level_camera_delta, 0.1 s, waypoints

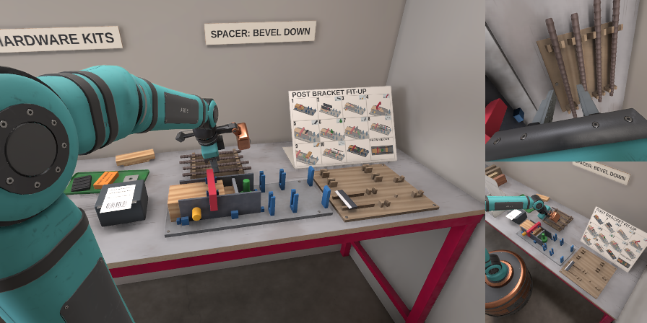R -103 448 794, 8 92 37, -16 -36 92, 41. Camera 510, -1 49 87, 100 2 0

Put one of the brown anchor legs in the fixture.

R503521508500500500482
